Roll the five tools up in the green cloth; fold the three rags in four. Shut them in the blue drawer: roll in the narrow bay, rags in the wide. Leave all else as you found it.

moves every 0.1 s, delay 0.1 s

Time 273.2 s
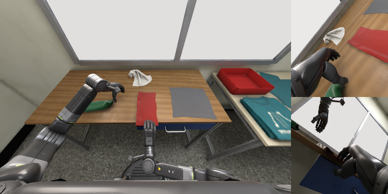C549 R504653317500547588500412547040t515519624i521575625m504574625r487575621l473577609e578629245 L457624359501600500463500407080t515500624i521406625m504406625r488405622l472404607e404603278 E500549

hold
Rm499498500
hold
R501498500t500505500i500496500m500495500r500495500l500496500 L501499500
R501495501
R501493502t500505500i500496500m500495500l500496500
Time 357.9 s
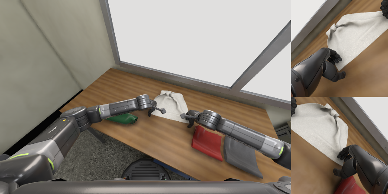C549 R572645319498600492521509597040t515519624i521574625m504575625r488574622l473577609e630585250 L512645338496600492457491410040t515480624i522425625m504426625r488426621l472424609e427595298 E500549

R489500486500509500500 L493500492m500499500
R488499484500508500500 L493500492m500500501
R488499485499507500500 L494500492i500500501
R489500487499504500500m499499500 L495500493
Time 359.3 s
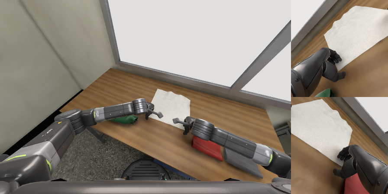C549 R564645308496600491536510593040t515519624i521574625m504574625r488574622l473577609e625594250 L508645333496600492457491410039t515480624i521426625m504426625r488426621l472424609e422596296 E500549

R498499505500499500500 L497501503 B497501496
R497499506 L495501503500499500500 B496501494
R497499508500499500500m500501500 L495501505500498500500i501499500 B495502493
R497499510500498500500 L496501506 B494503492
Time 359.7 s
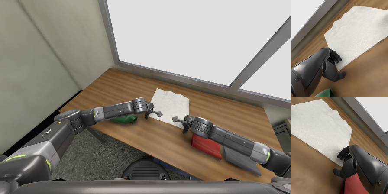C549 R563645311496600491535510593040t515519624i521574625m504574625r488574622l473577609e625594251 L507645334496600492458492410039t515480624i521426625m504426625r488426621l472424609e421596295 E500549

R496499511500498500500 L495501507499498501500 B493503491
R495499513500498500500 L494501509499498500500i500499500m500499501 B491503490
R495499514501498500500 L493501509500497500500 B490503488
R495499515501497500500 L492501510500497500500 B490504487
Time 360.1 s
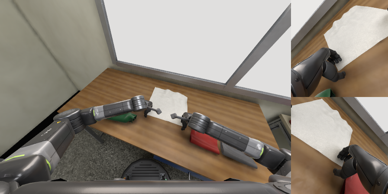C549 R562645316497600491533510594040t515519624i521574625m504574625r488574622l473577609e623596254 L505645338496600492461491408039t515480624i521426625m504426625r488426621l472424609e421595296 E500549

R495499517500497500500 L492501511500497500500 B489504486
R493499518500497500500 L491501512499497500500 B488504485
R493499519500497500500 L490501513499497500500 B487505483
R492500520500496500500 L490501513500496500500 B487506482
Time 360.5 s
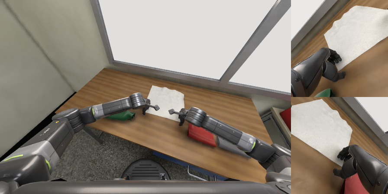C549 R560645323497600491528510595040t515519624i521574625m504575625r488574622l473577609e620597259 L502645343497600492465491407039t515480624i521426625m504426625r488426621l472424609e420595296 E500549

R491499521500496500500 L489501513500496500500 B486506482
R491499521501496500500m500500501 L489501514500496500500 B486505482
R491499521501496500500 L488501514500496500500m499499500 B485505481
R491499523500496500500 L488501515499496500500 B485506480
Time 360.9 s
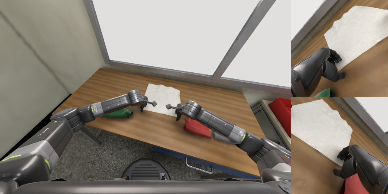C549 R556645334498600491522509597040t515519624i521574625m504574625r488575622l473577609e614600265 L497645350497600492471491405039t515480624i521426625m504426625r488426621l472424609e420594296 E500549

R490500522500496500500e489500518 L488501514499496500500m499498500 B485506480
R489500522500496500500 L487501514500496500500e498495503 B484506480
R489500523500496500500 L487501515500496500500m500498501 B484506480
R488499522500496500500 L486501514500496500500 B484506480
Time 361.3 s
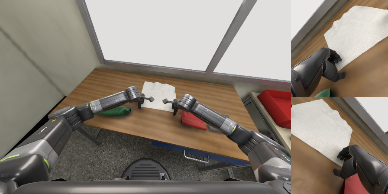C549 R553645343498600490517510598040t515519624i521574625m504574625r488574622l473577609e611599272 L493645355497600492476491403040t515480624i521426625m503425625r488426621l472424609e419592297 E500549

R488500522501496500500 L486501514500496500500i500500501 B485506480
R488500521501496500500 L486501513499496500500 B485506480
R488500521500496500500 L487501513499495500500 B485506480
R488499521500496500500m499501500 L487501513500496500500m501499500 B485506480
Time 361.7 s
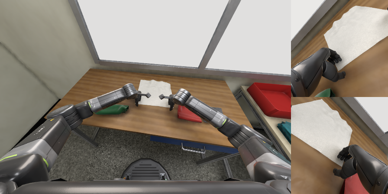C549 R548645353499600491511509599039t515519624i521574625m504574625r488574622l473577609e604600279 L488645361498600491482491402040t515480624i521426626m504425625r488426621l472424609e418591297 E500549

R488499519500497500500 L487501512500496500500 B486506482
R489499518500497500500 L488501511500496500500 B486505483
R489499518500497500500m500501500 L488501511500497500500 B486505483
R490499517501497500500 L488501510499497500500 B487505483
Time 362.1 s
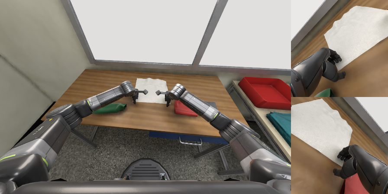C549 R543645361500599490505510599040t515519624i521574625m503574625r488574622l473577609e598600285 L483645367499600492488492401040t515480624i521426626m505425625r488426621l472424609e418590297 E500549

R490499515501497500500 L489501508499497500500 B488504484
R490499514500497500500 L490501508500497500500i501499499m499500500 B489504486
R491499513500497501500 L491501507500497501500m499501500 B490504487
R492499512501497500500m501500500 L492501506 B491504488
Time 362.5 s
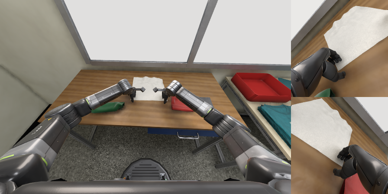C549 R539645368500600490501510599040t515519624i521574625m503575625r488574622l473577609e592599290 L478645371499600491492491401040t515480624i521426625m504425625r488426621l472424609e417589298 E500549

R492499510 L492501506499498500500 B492503489
R493499508500499500500m501500501 L493501505500498499500 B493503491
R494499508500498500500 L494501504500498500500 B494502492
R495499506 L495500503i500499501m500500501 B495502494
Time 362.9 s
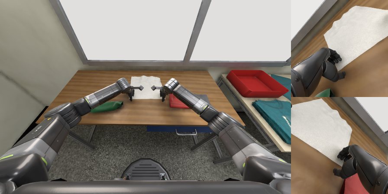C549 R535645373501600490497510600040t515519624i521574625m505574626r488574622l473577609e587597292 L475645374499600491496491400040t515480624i522426625m504426625r488426621l472424609e417589298 E500549

R496500504 L496500502499499500500 B496501495
R498500503m499501500 L497501501 B497501496
R499500501500499500500 L499501500500499500500
Li499499500m501500500
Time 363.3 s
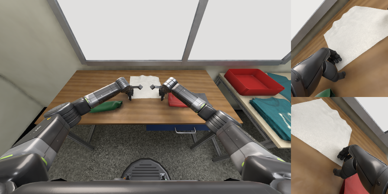C549 R534645375501600491497509600040t515519624i521574625m504574625r488574622l473577609e585597294 L473645375499600491496491400040t515480624i521426626m504426625r488426621l472424609e417589298 E500549

L500501499
hold
hold
R500499497 L500499497500500500500
R500499494 L500499494i500499500
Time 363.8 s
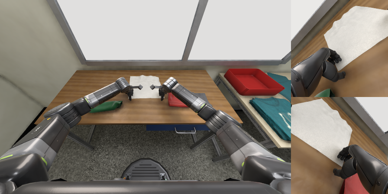C549 R534645374501600491496509599040t515519624i521574625m504574625r488574622l473577609e585597293 L473645374499600491497491400040t515480624i521426625m504426625r488426621l472424609e417589297 E500549

R500499491 L500499492
R500499489 L500499489
R499499486 L500499486m499500500
R499499484 L499499484i500501500
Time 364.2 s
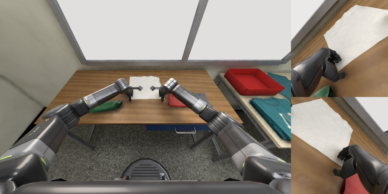C549 R534645371501600491496509599040t515519624i521574625m504575626r488574622l473577609e587598291 L473645371499600492497492400040t515480624i521425625m505426625r488426621l472424609e415589296 E500549

R500499484m501499500 L499499484
R500500484 L500499484
R499499484500500500500 L499499484
R499499483 L499499483
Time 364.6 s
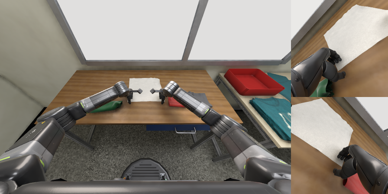C549 R534645365501600491496509600040t515519624i521574625m504575626r488574622l473577609e590600288 L473645365499600492497492400040t515480624i521426625m504425625r488426621l472424609e411591294 E500549

R500500483 L500499483
R500499484 L499499484
R500499483500500500500m499500500 L500500483
R500500483 L500500483
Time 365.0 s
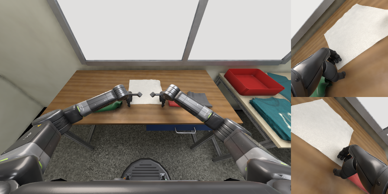C549 R534645358501600491496509600040t515519624i521574625m505574625r488574622l473577609e593601285 L473645358499600492497492400040t515480624i521426625m504425625r488426621l472424609e408592291 E500549

R499500484 L499499483
R499499484 L499499484e492499495
R500499484500500500500 L500499484m501500500e492499495
R500499483 L500499484500500500500e493500494
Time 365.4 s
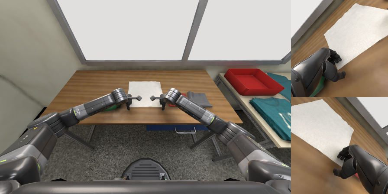C549 R533645352501600491496509600040t515519624i521574625m504574625r488574622l473577609e596603282 L473645352500600492497492400040t515480624i521426625m504425625r488426621l472424609e405593288 E500549

R499500483 L500500483e493501494
R500499484 L499499483
R500499484 L499499484m499500500
R499499484e506500494 L500499484
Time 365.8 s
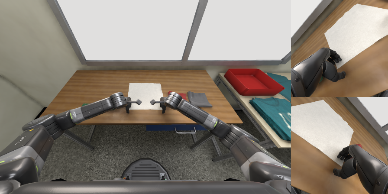C549 R533645345501600492496508600040t515519624i521574625m504574625r488574622l473577609e598604279 L472645345500600492497492400040t515480624i521426625m505425625r488426621l472424609e402593286 E500549

R499500484m501500500e506500494 L500500484
R500500483e506501493 L499499483
R500500483500500500500e506502493 L499499483
R499499483 L500499483
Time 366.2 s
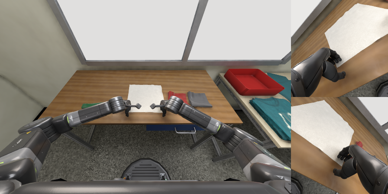C549 R533645338501600492496508600040t515519624i521574625m504575625r488574622l473577609e601605276 L472645338500600492497492400040t515480624i521426625m504425625r488426621l472424609e400593283 E500549

R499499483m499500500 L500500483
R500499483 L499499484501500500500m501500500
R500500484 L499499484
R499500484 L500500483
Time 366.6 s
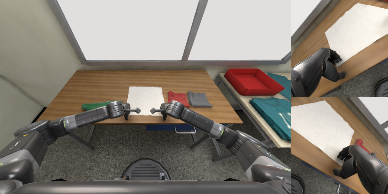C549 R533645331501600492496508600040t515519624i521574625m504575625r488574622l473577609e603605273 L472645332500600492497492400040t515480624i521426625m504425625r488426621l472424609e397594280 E500549

R499499484 L500500484
R500500484501500500500 L499500485
R500501487506500500500 L499501487505501500500
R500502490511500501500 L500502490510501500500m499500500
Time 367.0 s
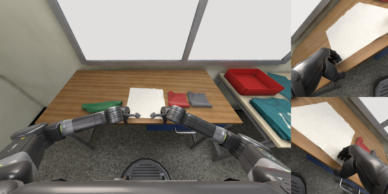C549 R533645325501600493496507600040t515519624i521574625m504575625r488574622l473577609e604606270 L472645325500600493497493400040t515480624i521426625m505425625r488426621l472424609e396595278 E500549

R500503492513500501500 L500503491513500499500i501500500
R500503493514500501500 L500503492514499499500
R500504493514500500500m501499500 L500503493514500499500
R500504493514500500500e505504484 L500503494514500500500m500501500e497506487
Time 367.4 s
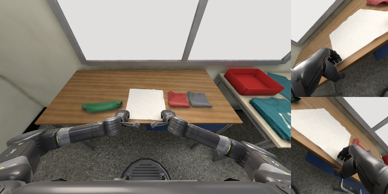C549 R533646322500599511496489599040t515519624i521574625m504575625r488575622l473577609e607608263 L471646322500599511497511401040t515480624i521426625m504425625r488426621l472424609e393598272 E500549

R500504494514500501500e505503484 L500504494515500500500e498506488
R500504494515500501500e504504482 L500504494515500499500
R500504494515500501500 L500504494514500499500
R500504495514500500500 L500504495514500500500
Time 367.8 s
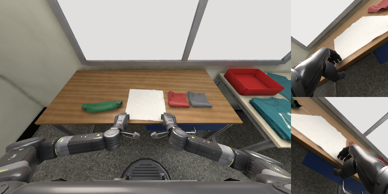C549 R532648320499594534497466594040t515519624i521574625m505574625r488575622l473577609e609611253 L471648320501594534497534406040t515480624i522426625m504426625r488425621l472424609e392602265 E500549

R500504495514500500500 L500504495514500500500
R500504495514500501500m499500500 L500504495514500499500
R500504496514500501500 L500504496514500499500
R500504496514500501500 L500504496515500499500
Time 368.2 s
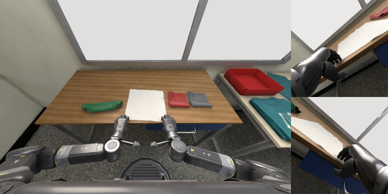C549 R532649319498585553497447585040t515519624i521574625m504574625r488575622l473577609e609613247 L471649319502585553497553415039t515480624i522426625m504426625r488425621l472424609e393606259 E500549

R500504496514501501500 L499504496515500500500
R500504497514501500500e496505493 L500504496514500500500
R500504497514500500500e495504496 L500504497514500499500
R500504498515500500500 L500504498514500499500
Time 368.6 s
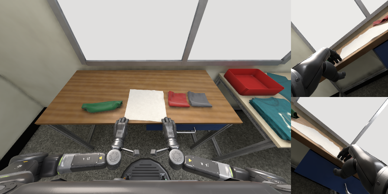C549 R532651318498574567498433574040t515519624i521574625m504574625r488575622l473577609e608615243 L471650318502574568497568427039t515480624i522426625m504426625r488425621l472424609e394609256 E500549

R500505497514500501500 L500505497514500500500e508508498
R500504498514500501500 L500504498514500500500e509508500
R499503498512500500500 L500503498512500499500
R499503498510500500500 L500503499510500499500
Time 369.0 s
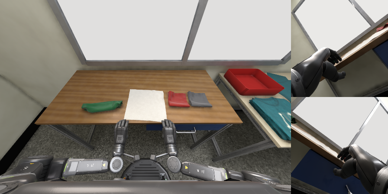C549 R532652317497558582498418558040t515519624i521574625m504574625r488575622l473577609e605617242 L471652317503557582498582443039t515480624i522426625m504426625r488425621l472424609e398612255 E500549

R500502499507500500500 L500503499507500500500
R500502500505500500500 L500502500505500500500
hold
R500500501
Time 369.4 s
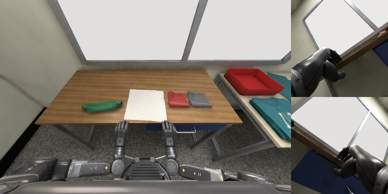C549 R532652316497547588498412547040t515519624i521574625m504574625r488575622l473577609e603619241 L471652316504547588498588453039t515480624i522426625m504426625r488425621l472424609e400614254 E500549

hold
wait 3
R501500502
R502501503 L500500502
hold
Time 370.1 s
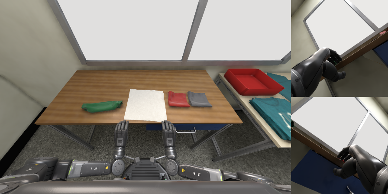C549 R532652316497547588498412547040t515519624i521574625m504574625r488575622l473577609e603619242 L471652316504547588498588453039t515480624i522426625m504426625r488425621l472424609e400615254 E500549

L501500502
hold
Rm501500500
L500499501
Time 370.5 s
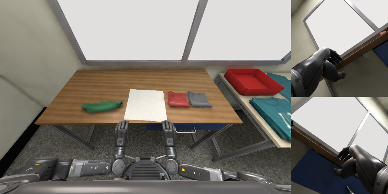C549 R533653317497547588498412547040t515519624i521574625m504574625r488575622l473577609e603619242 L472653317504547588498588453039t515480624i522426625m504426625r488425621l472424609e401615254 E500549

R498496500 L500496501500499500500
R497493500499501501500 L500493501499499501500
R497493501496501501500 L501493501495500501500
R499494502492501500500 L500494502490500500500
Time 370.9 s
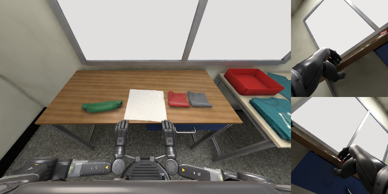C549 R532651317498548588499412548040t515519624i521574625m505575625r488575622l473577609e603619241 L472651317502548587498588452039t515480624i522426625m504426625r488425621l472424609e400614254 E500549

R500493504487501499500 L500494503486500500500
R501493504484500499500 L500493504484500501500
R500493504483500500500 L500493505483500501500e491489507
R500493505483500500500 L500493505482500501500e492489509
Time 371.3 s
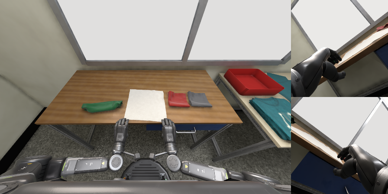C549 R532649317499564576499424564040t515519624i521574625m505575625r488575622l473577609e605617241 L472649317502566576498576435039t515480624i522426625m504426625r488425621l472424609e396611255 E500549

R500494505483500500500 L500494505482500501500e493490509
R500495505484500500500 L500495505483500500500e495491509
R500494506484500500500 L501494506483500500500e496491511
R500494506483500499500 L501494506483500501500e498492513
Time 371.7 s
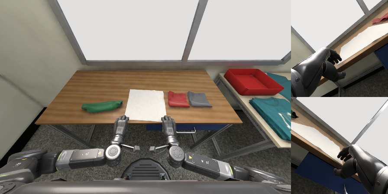C549 R532648319499581559499441581040t515519624i521574625m505575625r488575622l473577609e607615244 L472648319501583556497556417039t515480624i522426625m504426625r488425621l472424609e393607258 E500549

R501494506483500499500 L500494506482500501500e499491515
R500495506483500500500 L500494507482500501500e499490516
R500495506483500500500 L500494507482500501500e501490517
R500495507483500500500 L500495507483500500500e502490518
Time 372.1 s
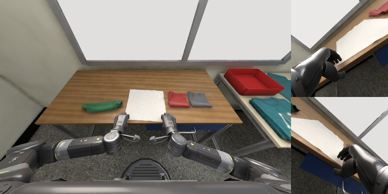C549 R532646320499593537499463593040t515519624i521574625m505575625r488575622l473577609e607613251 L472646320500594533496533406039t515480624i522426625m504426625r488425621l472424609e393603264 E500549

R500494507483500500500 L500495507483500500500
R500495507483500500500e495494525 L500495508483500501500
R500496507483500500500e494493524 L501495511483500501500
R500496507483500500500 L501495514484500500500
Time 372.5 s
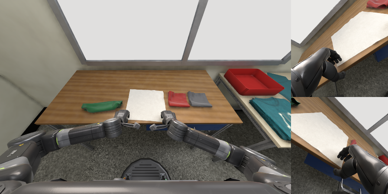C549 R532644322500599512499488599040t515519624i521574625m505575625r488575622l473577609e606611260 L472644322499600508496508400039t515480624i522426625m504426625r488425621l472424609e394599272 E500549

R500496508485500500500 L501496516488500500500
R500497508489500500500 L501499516492500500500
R500501505494500500500 L501502511496500500500
R500504501 L500504505
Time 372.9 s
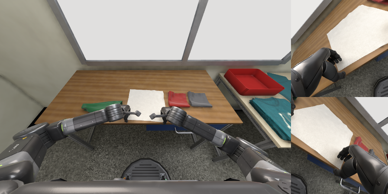C549 R532643324499600493499507600040t515519624i521574625m505575625r488575622l473577609e603609268 L472643328499600492496492400039t515480624i522426625m504426625r488425621l472424609e397596278 E500549

L500503500500500500500
R500501499500500500500 L500501499
hold
hold
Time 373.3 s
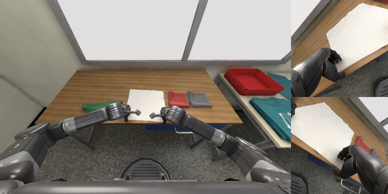C549 R532645324499600492499508600040t515519624i521574625m505575625r488575622l473577609e602609268 L472644329499600492496492400039t515480624i522426625m504426625r488425621l472424609e398596279 E500549

hold
hold
R501498499 L500499498
R501498498
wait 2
